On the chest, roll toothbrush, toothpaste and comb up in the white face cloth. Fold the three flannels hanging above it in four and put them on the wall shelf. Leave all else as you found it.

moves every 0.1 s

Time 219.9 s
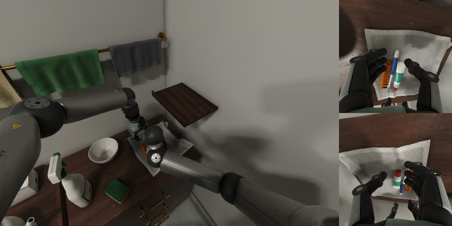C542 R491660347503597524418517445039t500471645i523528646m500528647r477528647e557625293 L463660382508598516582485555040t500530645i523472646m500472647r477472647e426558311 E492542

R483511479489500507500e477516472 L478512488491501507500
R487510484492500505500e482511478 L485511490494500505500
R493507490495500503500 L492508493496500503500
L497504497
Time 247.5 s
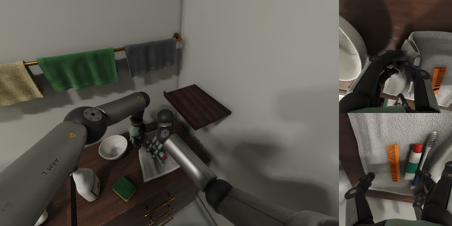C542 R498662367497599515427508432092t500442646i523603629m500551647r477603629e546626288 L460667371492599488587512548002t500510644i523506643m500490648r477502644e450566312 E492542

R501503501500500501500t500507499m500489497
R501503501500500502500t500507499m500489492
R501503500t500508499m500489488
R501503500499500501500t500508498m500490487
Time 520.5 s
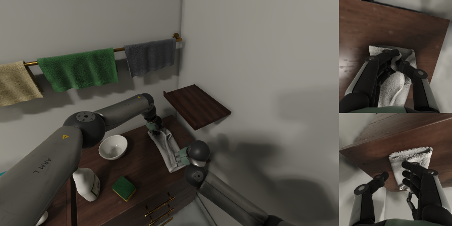C542 R523660343488590541405502469030t500475645i523522646m500523647r477523646e583635265 L485667395513595527585475546001t500508646i523499645m500490648r477499645e447570311 E492542

R498499498500499500500t500498500i500502500m500502500r500502500
R495499497499498500500t500495500i500506500m500505500r500505500
R492499497498496500500i500505500e492501505
R490499497497494500500e489502504
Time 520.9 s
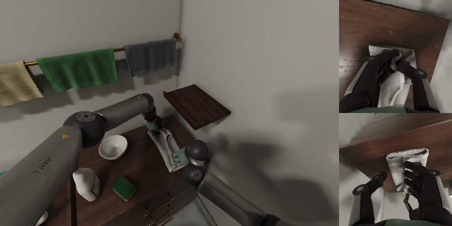C542 R520660342486591538406501465038t500471645i523527646m500527647r477527646e582635266 L485667395513595527585475546001t500508646i523499645m500490648r477499645e447570312 E492542

R489501497496494499500
R490503498496494499500
R492506500496495499500
R495508501496497499500
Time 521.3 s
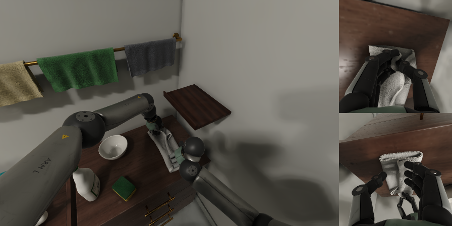C542 R517662342485594531410500457040t500471645i523528646m500528647r477528646e576636266 L485667395513595527585475546001t500508646i523499645m500490648r477499645e447570311 E492542

R497510501497499498500
R499510500498499498500
R499507500
R499505500499500500500
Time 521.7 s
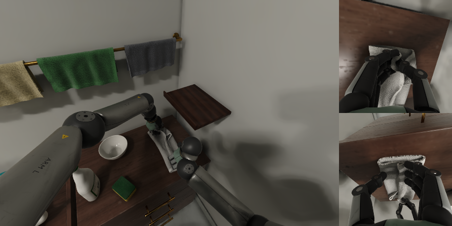C542 R516666343486595528410500456040t500470645i523528646m500528647r477528646e572637265 L485667395513595527585475546001t500508646i523499645m500490648r477499645e447570311 E492542

R499502499
hold
hold
R501499500t500501500i500499500m500498500r500499500
R502499500500501501500t500505500i500495500m500495500r500496500
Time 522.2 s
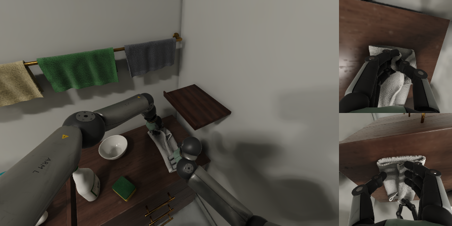C542 R516667343486595528410500456040t500471645i523528646m500528647r477528646e572637265 L485667395513595527585475546001t500508646i523499645m500490648r477499645e447570311 E492542

R502499500
R502499500501501501500t500505500m500495500r500496500
R503498500501501501500t500504500i500495500m500495500r500496500
R503498500501501501500t500504500m500495500r500496500
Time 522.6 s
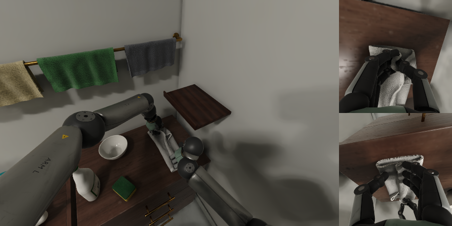C542 R517667343485595529409498458028t500476645i523523646m500522647r477523646e571638263 L485667395513595527585475546001t500508646i523499645m500490648r477499645e447570311 E492542

R502499500t500504500i500495500m500495500r500496500
R501499500500501501500t500504500i500495500m500495500r500496500
R502499500t500504500i500495500m500495500r500496500
R502499500501501501500t500504500i500495500m500495500r500496500
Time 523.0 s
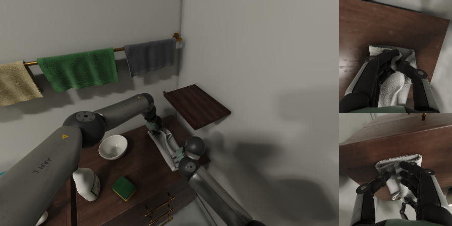C542 R518667344484594529409497459020t500480645i523518647m500517647r477519646e569638262 L485667395513595527585475546001t500508646i523499645m500490648r477499645e447570311 E492542

R502499500501501501500t500504500i500495500m500495500r500496500
R502499500500501501500t500504500i500495500m500495500r500496500
R502498501500501501500t500504500i500495500m500495500r500496500
R502499500501501501500t500504500i500495500m500494500r500496500
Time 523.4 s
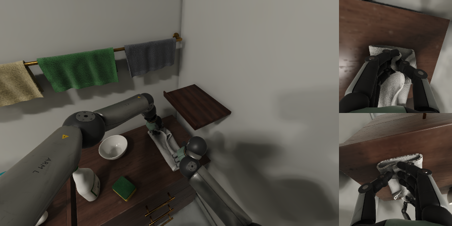C542 R519666345482594530408495460008t500485645i523512647m500511647r477514646e568639261 L485667395513595527585475546001t500508646i523499645m500490648r477499645e447570312 E492542

R501499499501501501500t500504500i500495500m500494500r500496500
R500499499501501501500t500504500i500495500m500494500r500496500
Rt500504500i500495499m500494499r500495500
R500499499t500504500i500494499m500494499r500495500
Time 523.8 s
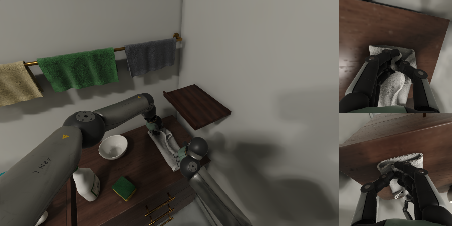C542 R520666345481593531408494461000t500489645i523506647m500504647r477509646e567639259 L485667395513595527585475546001t500508646i523499645m500490648r477499645e447570312 E492542

Rt500504500i500495500r500495500
Rt500505500i500496500r500495500
Rt500506500i500497500m500496499r500495500
Rt500506499r500495500
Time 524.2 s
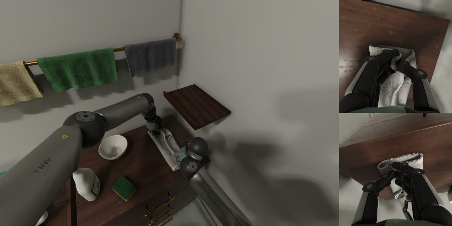C542 R520666345481593531408495461000t500490646i523501647m500504648r477504647e567639259 L485667395513595527585475546001t500508646i523499645m500490648r477499645e447570311 E492542

Rt500507499
Rt500505498r500499500
Rt500508497i500497499m500492497r500498499
Rt500511495i500495498m500490496r500496498
